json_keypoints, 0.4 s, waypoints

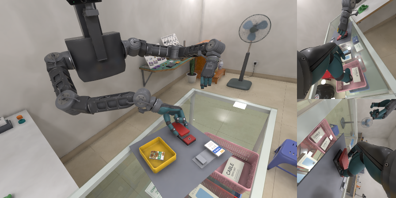R 684 152 28, 77 1 -64, -5 100 -4, 28, tips 15 17 125, 15 75 125, 6 45 62, -10 43 56. L 544 436 86, 0 0 -100, -49 87 0, 24, tips 16 -20 106, 17 -74 108, 6 -44 74, -10 -40 66. Base. Camera 1022 -153 475, -76 37 -53, 49 87 -10
{"right": {"points": [592.1, 150.6, 104.8, 685.7, 128.4, 29.2, 683.1, 175.8, 27.1], "thumb": [14.8, 17.4, 124.6], "index": [15.5, 74.9, 125.3], "middle": [6.2, 45.1, 62.5], "ring": [-9.9, 43.0, 55.5]}, "left": {"points": [544.1, 436.6, 205.6, 533.3, 455.4, 85.5, 554.7, 417.5, 85.6], "thumb": [16.5, -20.1, 106.3], "index": [16.5, -73.6, 107.9], "middle": [6.1, -43.6, 74.3], "ring": [-9.7, -40.1, 66.0]}, "base": [0.0, 0.0, 0.000]}

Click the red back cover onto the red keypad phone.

{"right": {"points": [598.9, 151.4, 95.5, 691.9, 136.0, 19.5, 690.2, 168.5, 17.8], "thumb": [15.7, 33.4, 121.7], "index": [16.9, 59.4, 122.3], "middle": [6.2, 45.1, 62.4], "ring": [-9.9, 42.4, 55.9]}, "left": {"points": [544.0, 436.6, 205.5, 533.2, 455.4, 85.5, 554.7, 417.4, 85.5], "thumb": [16.5, -19.9, 106.7], "index": [16.6, -73.8, 107.8], "middle": [6.2, -43.2, 74.1], "ring": [-9.8, -40.2, 65.5]}, "base": [0.1, -0.1, 0.000]}
